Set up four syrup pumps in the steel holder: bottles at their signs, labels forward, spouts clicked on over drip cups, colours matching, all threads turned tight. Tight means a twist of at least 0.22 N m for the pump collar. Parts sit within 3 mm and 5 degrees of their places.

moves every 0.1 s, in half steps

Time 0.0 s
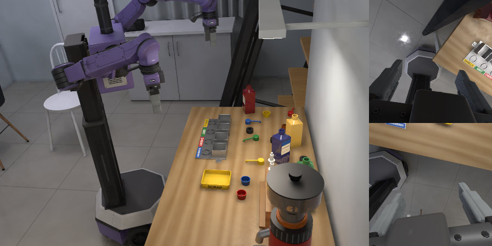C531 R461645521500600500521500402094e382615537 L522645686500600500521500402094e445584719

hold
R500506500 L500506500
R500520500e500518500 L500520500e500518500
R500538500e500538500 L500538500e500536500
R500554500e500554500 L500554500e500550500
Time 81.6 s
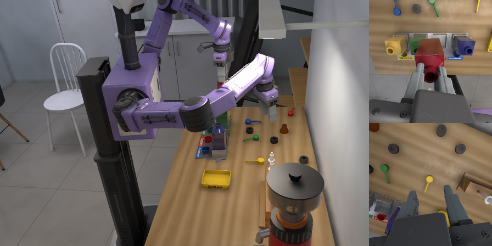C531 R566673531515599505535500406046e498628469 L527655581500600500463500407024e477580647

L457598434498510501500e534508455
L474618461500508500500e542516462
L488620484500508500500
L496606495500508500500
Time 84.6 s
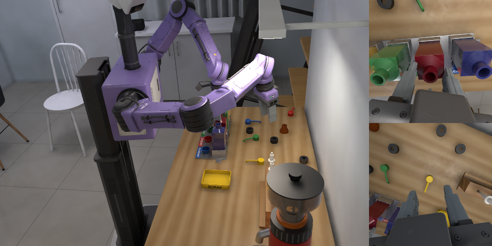C531 R566673531515599505535500406046e498628469 L522693574500600500456500410046e491587634

R501500497500500500486 L499498503
R498502479501498502500 L502482504e496500515
R494506456500492504500 L507464510
R488508426497486508500 L525456532
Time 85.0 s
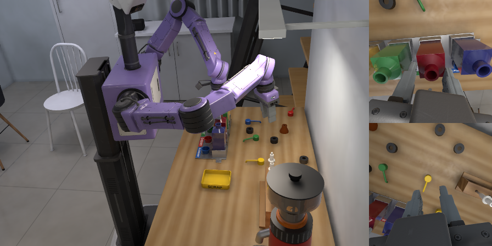C531 R566673528514599506536500407032e497628467 L523691575500600499456499410046e490587635

R483512401496482511500e468516453 L543458561
R481514383495478512500e464520449 L563466587
R482516375493476512500e459520449 L572472603
R481516374493476512500e462518454 L580474610
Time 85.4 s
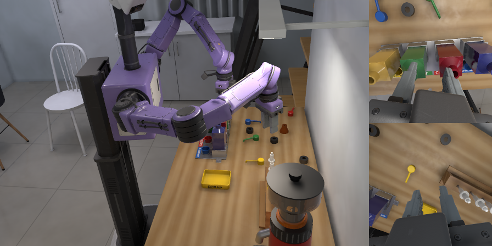C531 R563675511508600504546500411032e492631459 L531685587500600499456499410046e489587646

R483514377493478512500e463514460 L582474614
R484512394493480512500e473514471 L580476614
R487510418494484510500 L580476614
R492506451 L581478616
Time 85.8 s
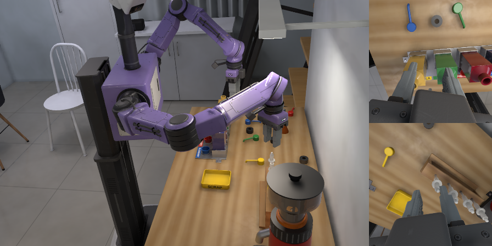C531 R561677494502600502555500417032e487633454 L542681602500600499456499410046e488591657

L583478615e503530547
L583478615e507532541
R501500497 L583476615e510534535
L582476614e512532525
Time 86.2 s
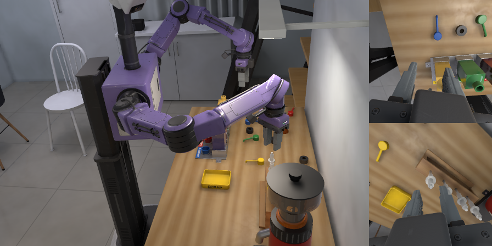C531 R560678490500600500558500418032e486634453 L557677623500600499456499410046e489596665

L578478611e518532518
L569480596e519528511
L556484578502500499500
L535490550
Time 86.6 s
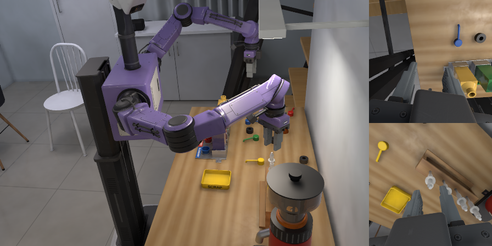C531 R560678490500600500558500418032e486634453 L567674638499600499456499410046e491601667

hold
hold
hold
hold
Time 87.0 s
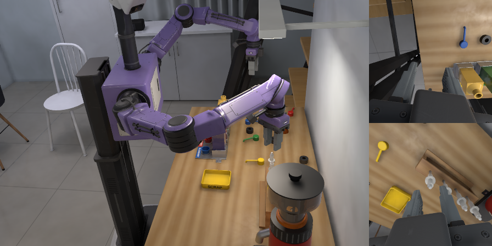C531 R560678490500600500558500418032e486634453 L571673642500600500456500410046e492602667

R498524501
R498546501500500500495
R497566499
R499568498500500500495
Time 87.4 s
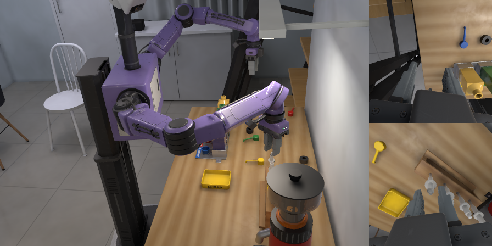C531 R560685490500600500558500418022e486636452 L571673642500600500456500410046e492602667

R499556498
R500538500500500500496
R500522500
hold
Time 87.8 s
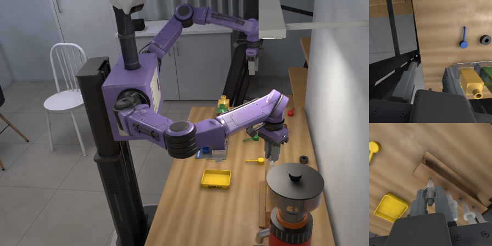C531 R560691490499600500558501418018e486638452 L571673642500600500456500410046e492602667

hold
hold
R500500500499500498495
hold
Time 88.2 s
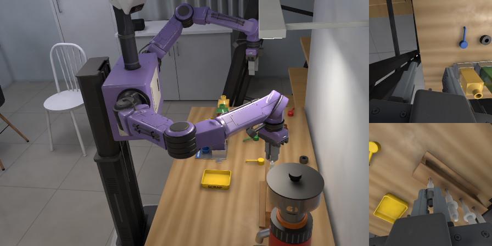C531 R560692490500600500558500418013e485638452 L571673642500600500456500410046e492602667

R500500500500500500496
hold
R500496500
R498474501e497496499
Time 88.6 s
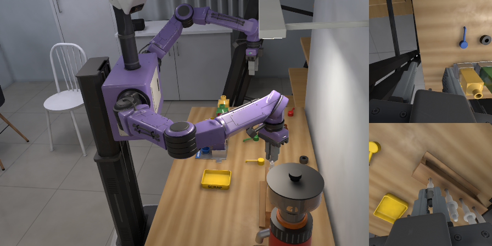C531 R560692490500600500558500418012e485638452 L571673642500600500456500410046e492602667

R498446501500500500497e501488502
R500410500500500500497
R499390503500500500497
R496390515500500500497
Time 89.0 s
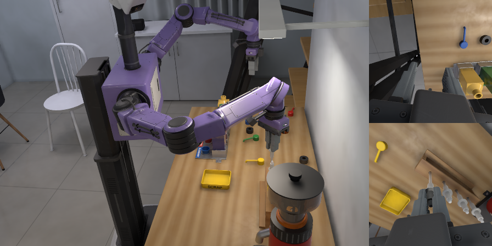C531 R560678490500600500558500418012e486635453 L571673642500600500456500410046e492602667

R489406532500500500497
R480428563500500500504e511464519
R470446594e516468523
R464462618e521470530
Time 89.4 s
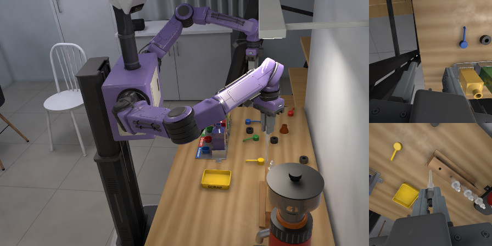C531 R557666500500600500558500418011e487628455 L571673642500600500456500410046e492602667

R458470629e525466537
R456478633e526468541
R456478635e530466548
R456480635e533468555
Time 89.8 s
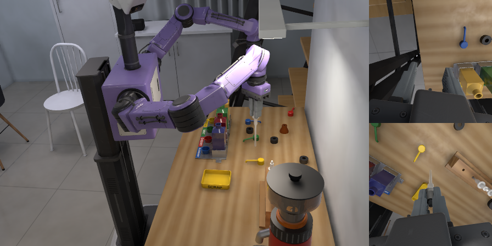C531 R551663519500600500558500418011e491622462 L571673642500600500456500410046e492602667

R456480635e534468561
R456482635e532466567
R456482635e531466574
R456482635e530466581
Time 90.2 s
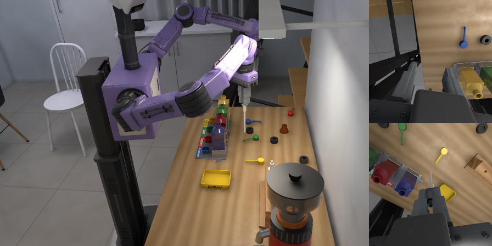C531 R544660541500600500558500418011e497617472 L571673642500600500456500410046e492602667

R456482635e527466587
R456480635e525468592
R456482635e520470597
R456480635e517472603
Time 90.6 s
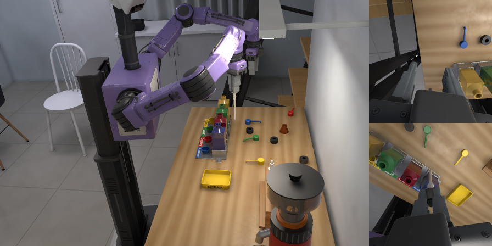C531 R536656565500600500558500418011e501611487 L571673642500600500456500410046e492602667

R456482633e510476608
R456482633e505478611
R457482630e499482612
R462484614e495486600
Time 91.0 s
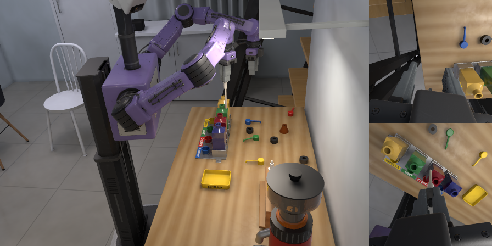C531 R529653586500600500558500418011e502607505 L571673642500600500456500410046e492602667

R470488590e493492581
R481492558
hold
hold
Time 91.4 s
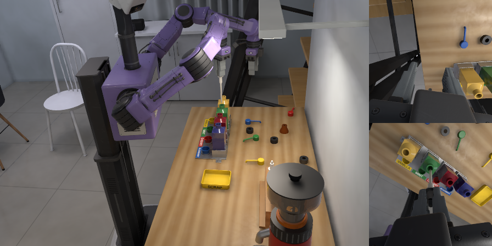C531 R526652595500600500558500418011e501606516 L571673643500600500456500410046e492602667

hold
hold
hold
R500508500
R500518500
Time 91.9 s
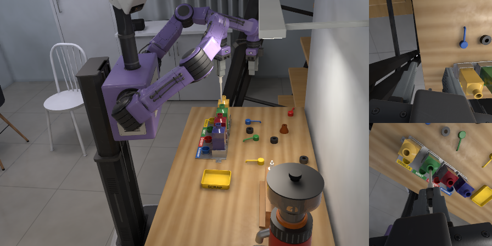C531 R526652596500600500558500418011e501606516 L571673642500600500456500410046e492602667

R501536497
R499554498502500499500
R500582500e521538488
R500604500e526550490
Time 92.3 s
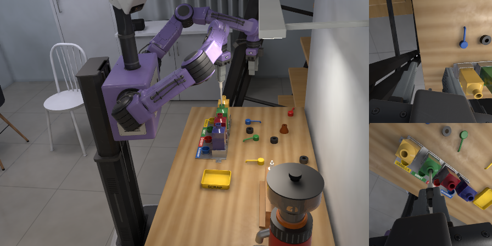C531 R526658595500600500558500418011e502609515 L571673642500600500456500410046e492602667

R500620500500500500500e528558493
R500620500e526560494
R497608499e522556496
R497592499
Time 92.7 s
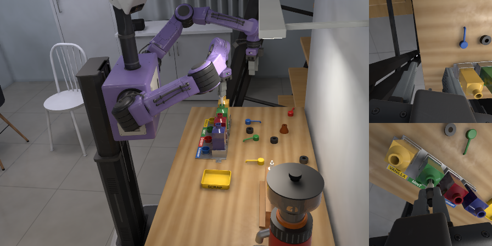C531 R526677595500600500558500418011e507619514 L571673642500600500456500410046e492602667

R497566499
R500546500
R500526500
hold
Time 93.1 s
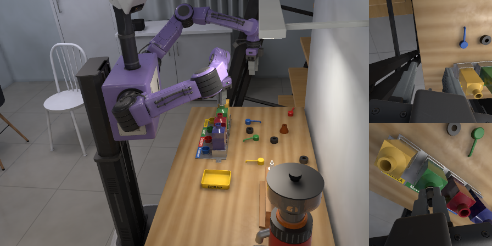C531 R526687595500600501558500418011e508623514 L571673642500600500456500410046e492602667

hold
hold
hold
R500502500500500500520
hold
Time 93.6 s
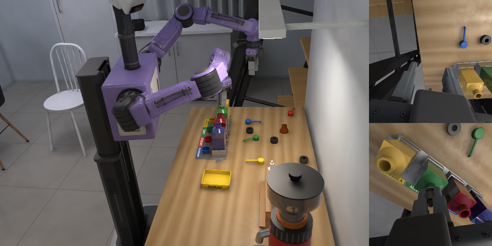C531 R526688595500600501558500418026e508623514 L571673642500600500456500410046e492602667

hold
hold
R500486500
R500460500
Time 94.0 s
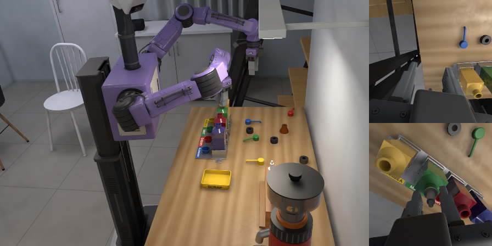C531 R526688595500600501558500418031e508623514 L571673642500600500456500410046e492602667

R504442485e493474486
R509436458500498500500e493474459
R516444423500496500500e494478427
R523456391500494500500e489482401
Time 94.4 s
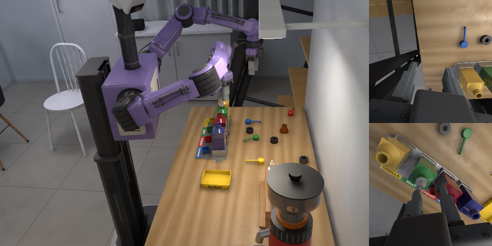C531 R527679590501600501558500419031e507619508 L571673643500600500456500410046e492602667

R527468369500492500500e485492383
R530476356498492501500e477498375
R530482352498492501500e473510375
R531486349498492501500e464510380
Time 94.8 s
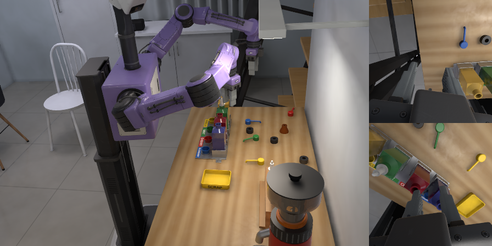C531 R533674566501600501562500422031e504618489 L571673642500600500456500410046e492602667

R531490349498490501500e459518384
R531492349498490501500e454520391
R531494349498490501500e451526399
R531496349498492501500e446526406
